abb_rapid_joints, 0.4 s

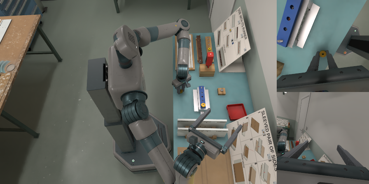R joints 34 49 42 134 -77 89 -2, 446 -365 1416, 73 67 -12, 68 -71 17, 128. L joints 68 33 -101 132 -119 86 39, 376 110 875, 0 0 -100, -89 -45 0, 28. Torso joints 807. Base. Camera 172 -716 2300, -6 52 -85, 99 -8 -12
T_ROB_R: MoveAbsJ [33.6,48.6,42.0,133.6,-77.2,89.2,-1.7], vmax, fine, tool0;
T_ROB_R: g_MoveTo 128.0;
T_ROB_L: MoveAbsJ [67.8,32.6,-101.2,132.2,-119.5,86.3,39.2], vmax, fine, tool0;
T_ROB_L: g_MoveTo 28.4;
Set_torso [806.7];
Set_base [0.0,0.0,0.0];

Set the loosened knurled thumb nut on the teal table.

T_ROB_R: MoveAbsJ [33.5,48.5,42.2,133.7,-77.2,89.2,-1.8], vmax, fine, tool0;
T_ROB_L: MoveAbsJ [66.1,32.7,-100.9,131.0,-120.9,86.1,34.6], vmax, fine, tool0;
T_ROB_L: g_MoveTo 41.4;
Set_torso [807.6];
